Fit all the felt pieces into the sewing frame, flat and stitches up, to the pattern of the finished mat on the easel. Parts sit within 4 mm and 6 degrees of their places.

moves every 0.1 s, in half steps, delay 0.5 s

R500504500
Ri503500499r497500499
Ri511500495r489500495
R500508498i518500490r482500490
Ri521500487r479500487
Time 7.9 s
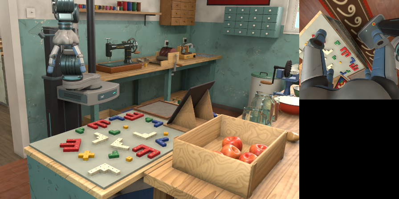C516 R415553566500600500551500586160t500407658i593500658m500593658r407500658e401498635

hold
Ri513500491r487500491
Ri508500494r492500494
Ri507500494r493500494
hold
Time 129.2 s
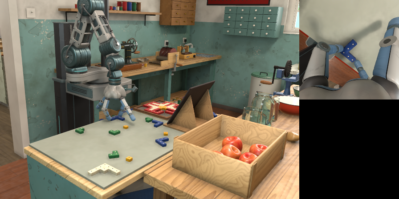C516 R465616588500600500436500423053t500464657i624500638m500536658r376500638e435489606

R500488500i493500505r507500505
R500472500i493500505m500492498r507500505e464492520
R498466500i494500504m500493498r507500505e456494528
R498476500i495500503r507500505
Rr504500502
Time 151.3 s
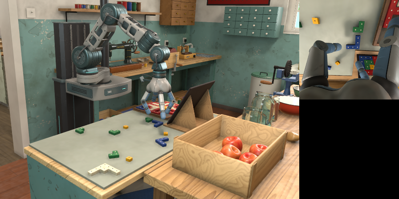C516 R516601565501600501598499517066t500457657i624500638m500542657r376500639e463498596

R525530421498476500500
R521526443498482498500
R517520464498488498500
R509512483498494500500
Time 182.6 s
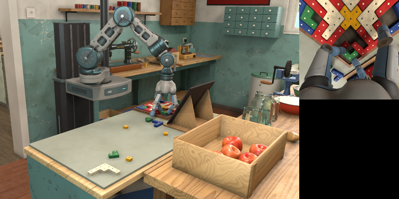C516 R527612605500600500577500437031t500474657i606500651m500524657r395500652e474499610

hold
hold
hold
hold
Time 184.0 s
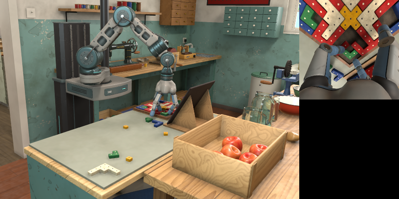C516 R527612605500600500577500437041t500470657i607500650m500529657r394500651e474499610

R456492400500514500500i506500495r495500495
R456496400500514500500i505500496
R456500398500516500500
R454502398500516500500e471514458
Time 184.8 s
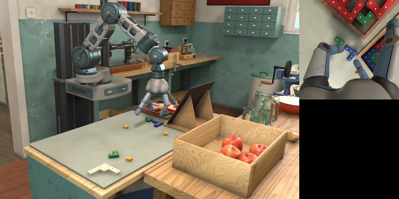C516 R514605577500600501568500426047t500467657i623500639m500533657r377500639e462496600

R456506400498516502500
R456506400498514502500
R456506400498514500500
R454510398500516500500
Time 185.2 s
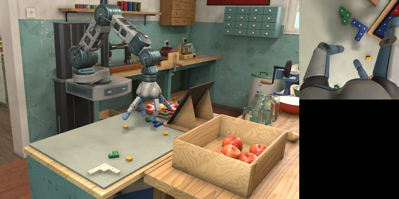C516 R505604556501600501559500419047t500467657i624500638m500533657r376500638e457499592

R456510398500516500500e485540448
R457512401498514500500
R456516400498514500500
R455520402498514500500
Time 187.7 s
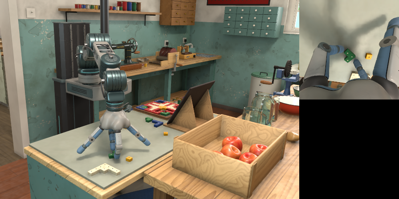C516 R476616493500600500532500405047t500467657i624500638m500533657r376500638e451529556

Rt500504500m500495500
Rt500504500
Rt500499500m500499500
Rt500502499i499500501m500495498r501500501
Rt500505498i495500504m500490496r505500504
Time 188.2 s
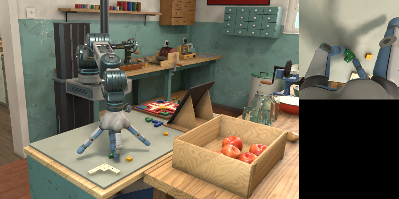C516 R476616493500600500532500405038t500471657i624500638m500528657r376500638e451529556

Rt500506498i493500506m500491496r507500506
R500502500t500506498i493500506r507500506
R500494500t500505498i493500505m500493497r507500505
R500480500i493500505r507500505
R500466502i494500504r506500504
R500468500i493500505r507500505
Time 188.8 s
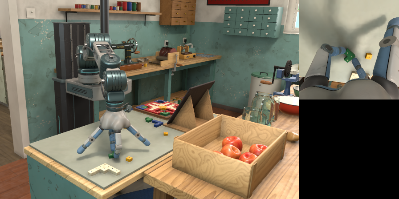C516 R476616492500600500532500405032t500473657i623500639m500525657r377500639e451529556

hold
R502502500
R502506500e496506501
Ri500500499r500500499
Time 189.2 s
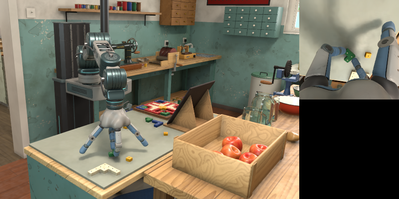C516 R476613493500600500532500405031t500474657i614500646m500524657r386500646e451527557

hold
R501506504
R512508525500494500500i498500501r502500501
R523506549500486500500
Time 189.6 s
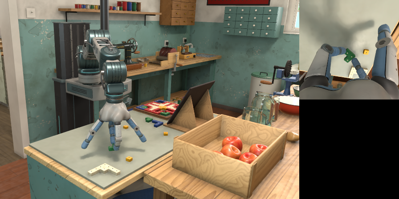C516 R476609493500600500532500405031t500474657i607500651m500524657r393500651e451525557

R537506576500480500500
R546506592500478500500
R548506601500476500500
R546506600502476500500
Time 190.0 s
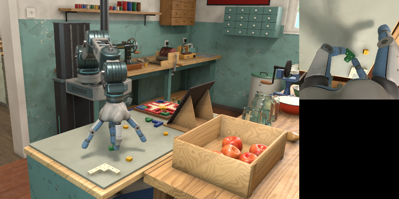C516 R476609493500600500532500405031t500474657i607500650m500524657r393500650e450525558

R546506602502476500500e509468550
R546506602502476500500
R546504602502478500500
R546502600502482498500
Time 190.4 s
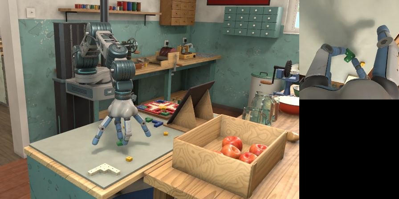C516 R483609507500600500543500410031t500474657i605500652m500524657r395500652e452516565

R548502601502484498500
R546502600502486500500
R548504601500490500500
R551506599500492500500
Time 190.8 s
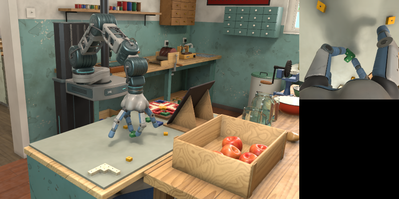C516 R493609528500600500558500419031t500474657i605500652m500524657r395500652e454508576

R549506599502494500500e523492541
R551506599502496500500e527496540
R551506597e529494540
R555508598500498500500e533498541
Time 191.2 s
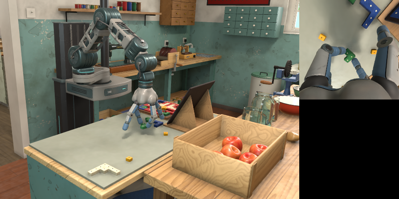C516 R503608549500600500568500426031t500474657i605500652m500524657r395500652e458502586

R555510598
R553510597502498500500
R553508597502496500500
R555508598
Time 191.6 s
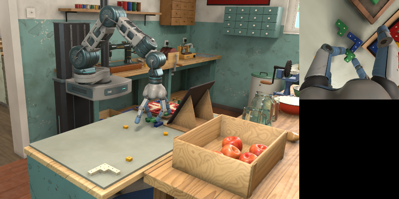C516 R514608570500600500571500429031t500474657i605500652m500524657r395500652e463500596

R555508598500498498500
R555508596500496498500
R553510595
R554510593500496500500e545520543
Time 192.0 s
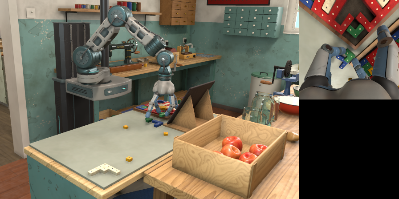C516 R525609590500600500571500430031t500474657i605500652m500524657r395500652e471499604

R549508586500494500500
R543506575502494500500
R532506555502494498500
R522506537
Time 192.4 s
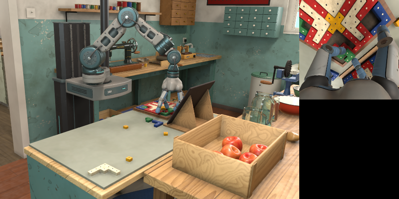C516 R537609610500600500573500432031t500474657i605500652m500524657r395500652e480500613

R509506518
hold
R500506500
hold
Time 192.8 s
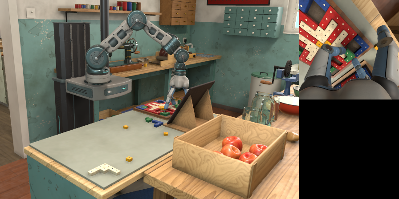C516 R547610628500600500575500434031t500474657i605500652m500524657r395500652e489504621

hold
hold
hold
R500508500498498502500
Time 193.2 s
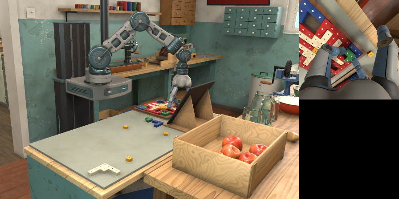C516 R550610633500600501576500436031t500474657i605500652m500524657r395500652e491505624

R502512498
R502516498
R500518498
R498514500
R500510500
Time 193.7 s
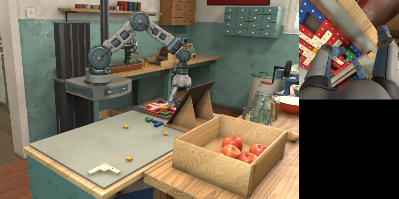C516 R550610633500600501577500436031t500474657i605500652m500524657r395500652e491505623

R500508500
hold
hold
hold
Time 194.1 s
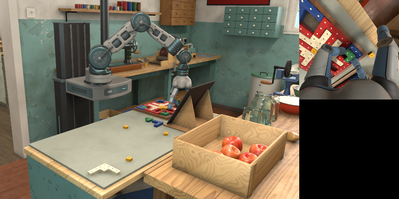C516 R550612633500600500577500436031t500474657i605500652m500524657r395500652e492506624

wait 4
Rt500504499m500495498
Rt500501500m500498500
Rt500499500m500501500
R502508500t500497500m500503500
Rt500496500m500504500
hold
Rt500497500
Rm500503500
Rt500498500m500503500
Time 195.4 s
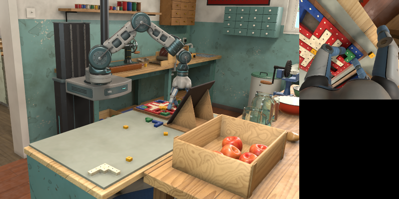C516 R550612633500600500577500436033t500473657i605500652m500525657r395500652e492506624

hold
Rm500503501
hold
hold
Rt500499501
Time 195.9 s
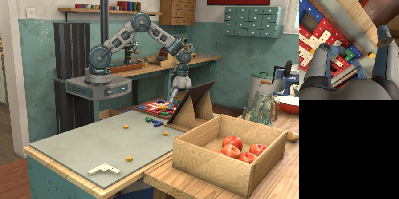C516 R550612633500600500577500436039t500470657i605500652m500528657r395500652e493506624

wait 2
R500496500
R500488500500502500500t500503501i519500486m500497501r481500486
R504486501500512500500t500505500m500496500
R510494500500522500500t500505500m500495500
R516498499500532500500t500502499m500498499
R516500499500536500500t500504499i501500500m500494498r499500500
R516502499500538500500t500503500i501500499m500497500r499500499
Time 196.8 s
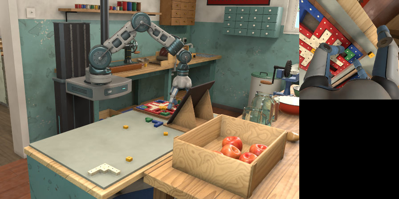C516 R550611633500600500577500436043t500468657i605500652m500530657r395500652e492506624

R516502499500538500500t500503499i499500501m500496499r501500501
R518504499500538500500t500505498i495500504m500493497r505500504
R518504499500538500500t500501500i500500499m500499500r500500499
R518504499500538500500t500503499i498500502m500496498r502500502e510512500
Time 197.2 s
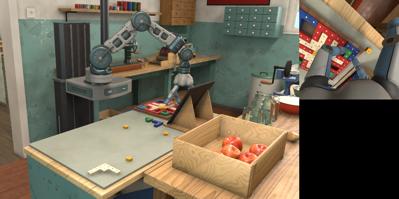C516 R553609633500600500564500424033t500474657i623500638m500526657r377500638e493505624

R516504499500538500500t500503499i494500505m500496498r506500505
R516506499500538500500t500498501i502500498m500504502r498500498
R518506499500538500500m500505503
R518506499500538500500
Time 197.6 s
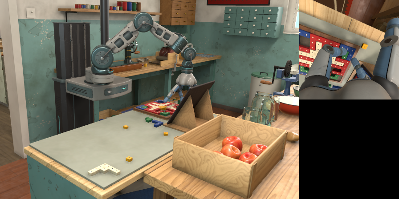C516 R556608633499600500541500409023t500478656i621500641m500520655r379500641e495506624

R516506499500538500500
R516506501500538500500
R518506499500538498500
R518508499500538498500
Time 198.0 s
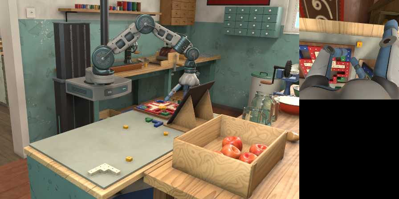C516 R560608633499600500514500401021t500479656i620500642m500520655r380500642e498508624

R516508499500538500500
R518510501500538500500
R518510499498538500500r500500501
R514512499500534500500
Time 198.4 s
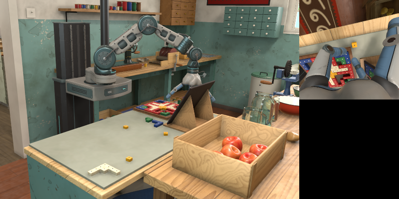C516 R563608633499600500486500401027t500477657i624500638m500523658r376500638e501509624

R512512500500528500500
R510510500500522500500e504512499
R506510499500514500500
R502508498
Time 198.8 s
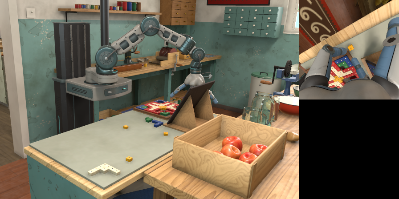C516 R567608632499600501459500409027t500477657i624500638m500523658r376500638e504510625

R502506500500502498500
hold
hold
hold
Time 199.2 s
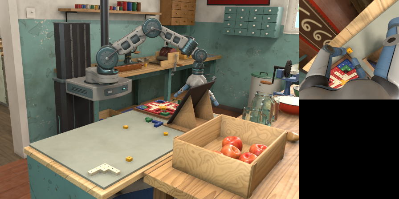C516 R570609632499600500442500419027t500477657i624500638m500523658r376500638e506512625

hold
R498522500498502500500
R498536500498504500500
R500540500i500500501
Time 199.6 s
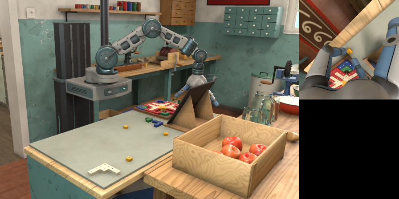C516 R570610632500600501440500420027t500477657i624500638m500523658r376500638e506513625

R500532498500502500500
R500520498
hold
R500506502
Rt500504500m500495500
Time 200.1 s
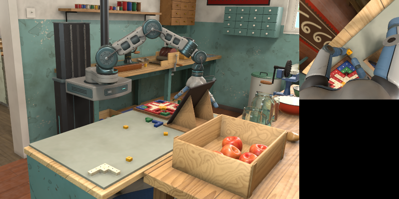C516 R570613632500600500439500421028t500477657i624500638m500523658r376500638e507514625

hold
Rt500504500m500495500
Rt500505500m500495500
Rm500495500
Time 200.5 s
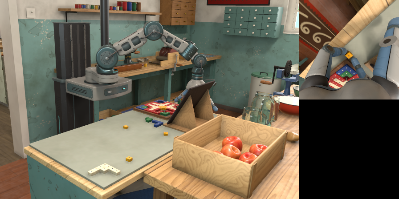C516 R570616632500600500438500421028t500477657i624500638m500523658r376500639e508515626

Rt500505500m500495500
Rt500501499m500497498
Rt500504497i498500502m500492495r502500502
R500506500t500505496i494500506m500490494r506500505
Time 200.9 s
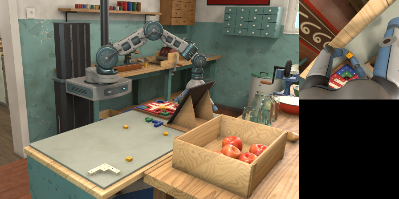C516 R570616632500600500438500421020t500480657i624500638m500519658r376500639e508515626

R500498500i493500506r507500506
R500486500t500506498i492500506r507500506
R500472500i493500506m500492496r507500505
R500466500i493500505r507500505
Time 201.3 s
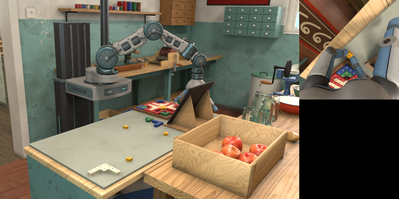C516 R570616632500600500438500421014t500483658i624500638m500517659r376500639e508515626

R500476500i493500505r507500505
Ri494500504r507500505
Ri494500504r507500505
hold
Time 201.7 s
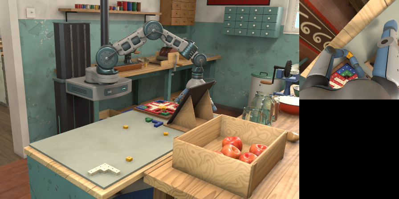C516 R570614632500600500438500421013t500483657i617500644m500515657r383500644e507514626

Rr501500500
R486506501r497500498
R461504503
R430500505t500506497r502500501
